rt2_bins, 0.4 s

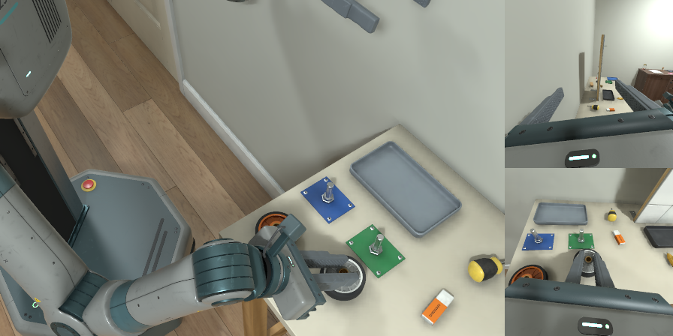R 685 -243 852, 64 43 -64, 55 -83 0, 23. L 707 64 1129, 78 -63 -9, -61 -78 17, 128. Camera 614 -619 1619, -12 58 -81, 98 18 -1

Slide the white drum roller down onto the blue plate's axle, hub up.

0 121 159 171 128 128 140 255 128 128 128 128 128 128 0
